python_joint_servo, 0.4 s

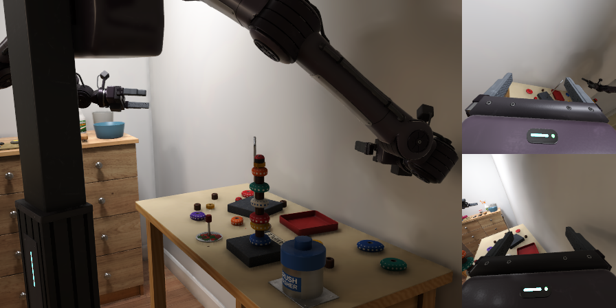R joints 6 63 -39 48 3 81 -121, 463 -476 1023, 63 78 -7, 77 -63 -11, 110. L joints -41 30 41 101 -57 40 -138, 375 384 1100, 78 -62 -7, -54 -73 43, 110. Torso joints 916. Base. Camera -467 -968 1214, 67 72 -20, 73 -68 -2
right.servo_j([0.111, 1.092, -0.674, 0.835, 0.055, 1.413, -2.110])
right.gripper.move(0.110)
left.servo_j([-0.720, 0.530, 0.715, 1.761, -1.000, 0.703, -2.410])
left.gripper.move(0.110)
torso.move(0.916)
base.move(0.000, 0.000, 0.000)

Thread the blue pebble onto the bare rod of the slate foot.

right.servo_j([0.112, 1.094, -0.677, 0.842, 0.055, 1.405, -2.109])
left.servo_j([-0.714, 0.536, 0.710, 1.751, -0.999, 0.705, -2.410])
